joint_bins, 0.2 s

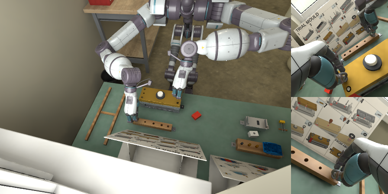R joints 102 43 -58 102 46 -82 49, 855 -182 73, 2 1 -100, 100 1 2, 4, tips 22 46 152, 33 71 155, 8 71 154. L joints 143 40 -101 123 62 -79 86, 694 37 140, 3 1 -100, -100 4 -3, 3, tips 22 -46 153, 34 -71 155, 9 -70 155. Torso joints 277. Base. Camera 1256 88 925, -52 -24 -82, -26 96 -11

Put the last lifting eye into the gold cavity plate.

131 128 130 129 130 124 128 0 128 128 128 128 128 128 128 128 128 128 128 128 128 128 128 128 0 128 128 128 128 128 128 128 128 128 128 128 128 128
